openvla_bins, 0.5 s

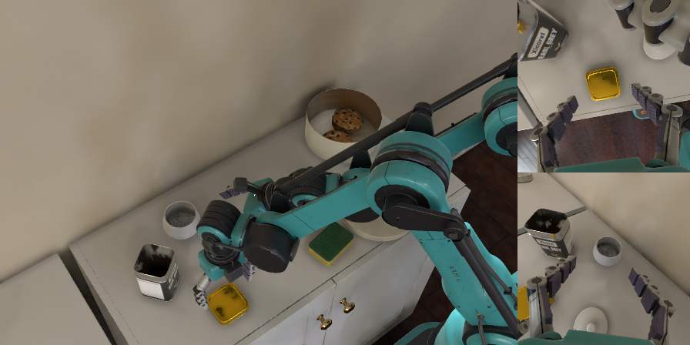R -92 91 1322, -74 24 63, 26 -76 59, 99. L -69 246 1260, 0 61 79, 81 -47 36, 100. Camera 2045, 0 -61 -79

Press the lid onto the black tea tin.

128 128 128 128 128 128 218 128 154 161 128 128 128 220
